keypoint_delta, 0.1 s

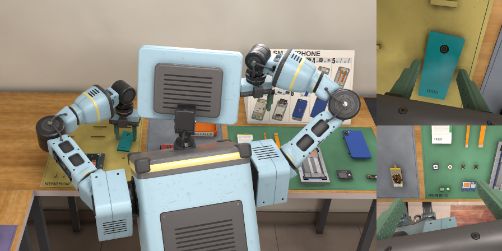R 244 1126 1525, 0 100 0, 97 0 24, 110. L -212 1347 1631, 0 100 -1, 99 0 -12, 56. Base. Camera 1370, 1 62 79, 100 -2 0

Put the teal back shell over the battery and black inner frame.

R500500500 L500506500501500501501500501 B500500500
